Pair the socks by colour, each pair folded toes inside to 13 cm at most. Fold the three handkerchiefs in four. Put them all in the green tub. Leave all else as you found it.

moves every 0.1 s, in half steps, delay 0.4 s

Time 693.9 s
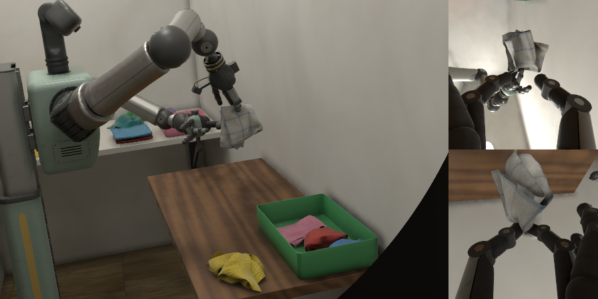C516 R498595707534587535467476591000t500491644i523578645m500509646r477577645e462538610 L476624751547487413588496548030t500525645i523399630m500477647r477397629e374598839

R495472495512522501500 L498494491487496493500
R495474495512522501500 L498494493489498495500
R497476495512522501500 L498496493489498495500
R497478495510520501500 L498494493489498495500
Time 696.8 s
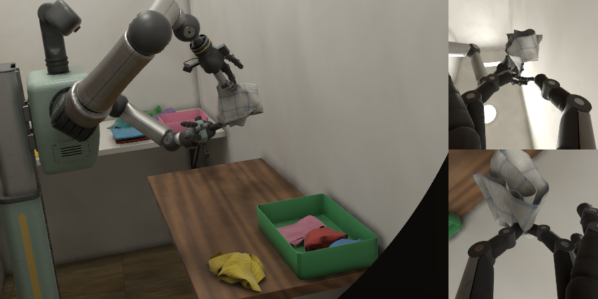C516 R497581705549579537508453588000t500491644i523578645m500509646r477577645e453529606 L481619745538460417591500541030t500525645i523399630m500477647r477397629e386613831

L521478466490534497500
R496498499 L519478466490534497500
L515476465492530498500
L510478463492526498500
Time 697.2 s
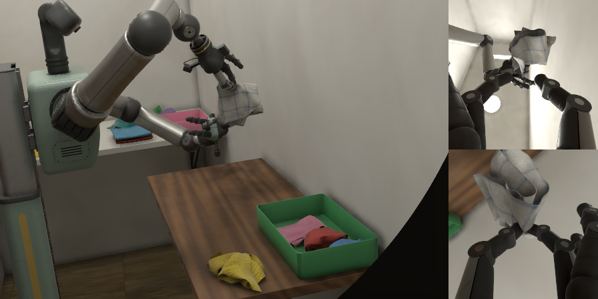C516 R497581705549579537508453588000t500491644i523578645m500509646r477577645e453529606 L487615738514453413599501515031t500525645i523399630m500477647r477397629e399619822

L503474464494520498500
L497474464496516501500
L493474465496512501500
L490478468496510501500
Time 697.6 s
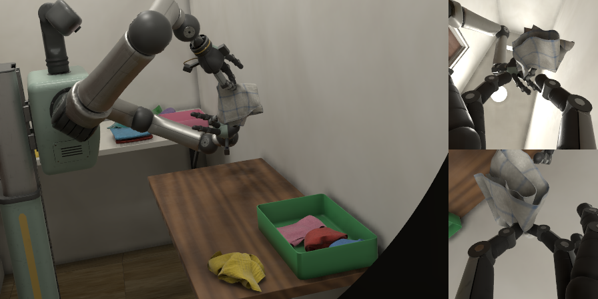C516 R497581705549579537508453588000t500491644i523578645m500509646r477577645e452529606 L490611731496448415600500495032t500526645i523399630m500476647r477397629e411625809

L489480472496508499500
L489482479498508499500
L493488488
hold
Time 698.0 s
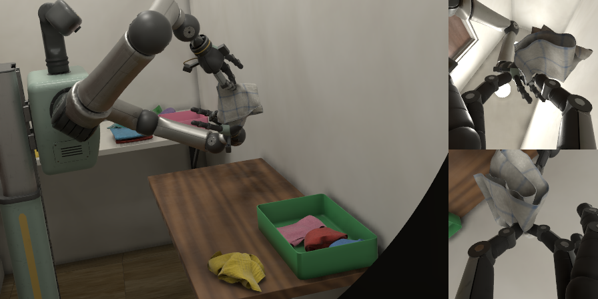C516 R497580705549579537508453588000t500491644i523578645m500509646r477577645e452529606 L489606724488445417599500485032t500526645i523399630m500476647r477397629e415626804

hold
hold
hold
hold
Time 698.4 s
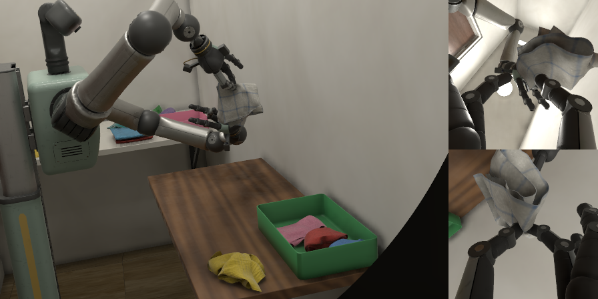C516 R497581705549579537508453588000t500491644i523578645m500509646r477577645e452529606 L488604721484445418598500482032t500526645i523399630m500476647r477397629e416626802

L498500501
hold
L498498501
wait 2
Lt500499500m500502500
Lt500496500m500505500
hold
Lt500496500m500505500
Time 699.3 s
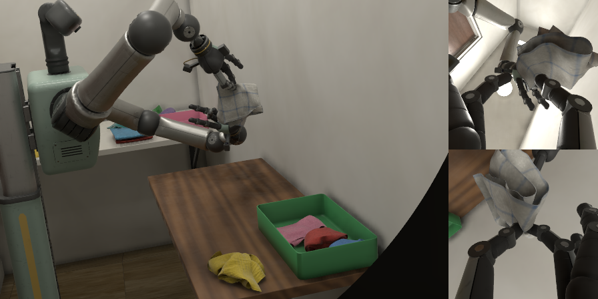C516 R497581705549579537508453588000t500491644i523578645m500509646r477577645e452529606 L488604721485445418598500482031t500526645i523399630m500476647r477397629e416626802

Lt500496500m500505500
Lt500496500m500505500
Lt500496500m500505500
Lt500496500m500505500
Lt500496500m500505500
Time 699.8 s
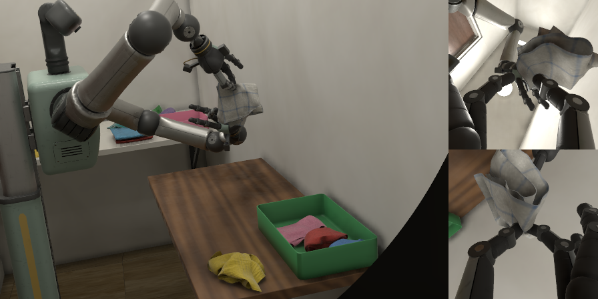C516 R497581705549579537508453588000t500491644i523578645m500509646r477577645e452529606 L488604721485445418598500482021t500521645i523399630m500482647r477397629e416626802

Lt500496500m500505500
Lt500496500m500505500
Lt500496500m500505500
Lt500496500m500505500
